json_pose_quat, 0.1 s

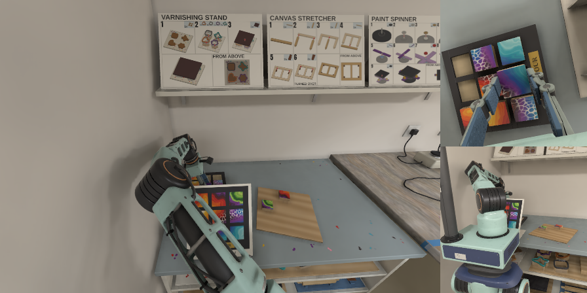R 648 137 962, 7 -31 -95, -100 0 -7, 51. Base. Camera 10 127 1584, 85 -8 -52, -9 -100 0
{"arm": {"position": [0.648, 0.137, 0.962], "rotation": [0.086, 0.695, -0.701, 0.136], "gripper": 0.051}, "base": [0.000, 0.000, 0.000]}

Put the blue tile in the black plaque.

{"arm": {"position": [0.649, 0.143, 0.956], "rotation": [0.081, 0.687, -0.710, 0.133], "gripper": 0.041}}
